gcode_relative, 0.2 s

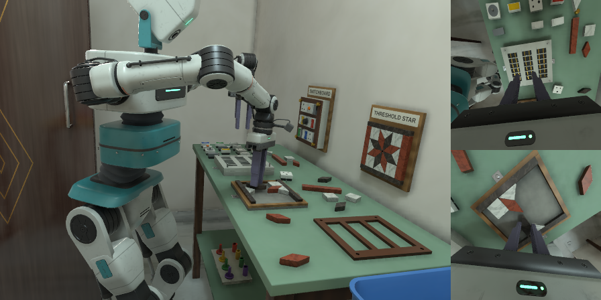R 426 72 44, -2 -7 -100, -25 -97 7, 26. L 302 330 182, 0 0 -100, 86 51 0, 33. Base. Camera 593 -890 392, -27 93 -25, 95 30 6

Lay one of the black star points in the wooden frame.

T1 G91 G1 X1.7 Y-1.0 Z-6.4 A-4.2 B1.1 C0.4 S0.0
